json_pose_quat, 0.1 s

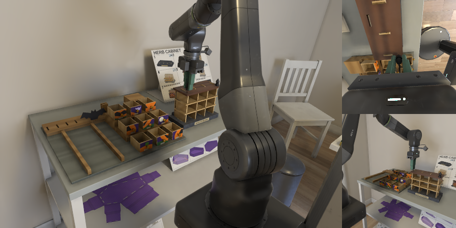R 521 -225 202, 0 0 -100, -100 -1 0, 17. Base. Camera -162 448 547, 68 -58 -45, -62 -78 7
{"arm": {"position": [0.521, -0.225, 0.202], "rotation": [0.002, -0.709, 0.705, -0.001], "gripper": 0.017}, "base": [0.000, 0.000, 0.000]}

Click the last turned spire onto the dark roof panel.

{"arm": {"position": [0.521, -0.226, 0.198], "rotation": [0.001, -0.709, 0.705, -0.001], "gripper": 0.000}}
